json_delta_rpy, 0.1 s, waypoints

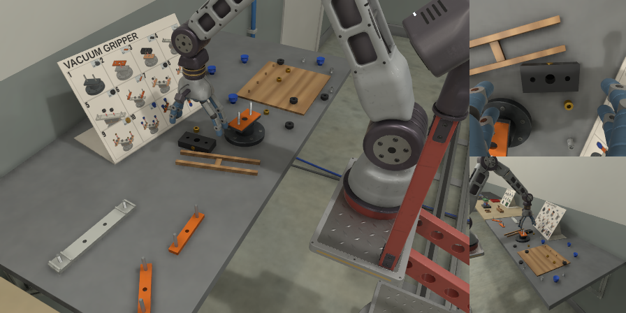R 801 34 82, -1 0 -100, 100 7 -1, 126, tips 18 -73 147, 18 72 147, -18 73 147, -18 -73 147. Base. Camera 270 809 750, 36 -67 -65, -88 -47 0

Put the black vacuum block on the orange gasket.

{"arm": {"position": {"x": 4.1, "y": 5.1, "z": -4.4}, "rotation": {"roll": 0.2, "pitch": -0.5, "yaw": 0.4}, "thumb": {"thumb_x": 0.0, "thumb_y": 0.1, "thumb_z": 0.0}, "index": {"index_x": 0.0, "index_y": 0.5, "index_z": -0.4}, "middle": {"middle_x": 0.0, "middle_y": 0.1, "middle_z": -0.3}, "ring": {"ring_x": 0.0, "ring_y": -0.8, "ring_z": -0.4}}, "base": {"forward": 0.0, "left": 0.1, "turn_left": 0.0}}
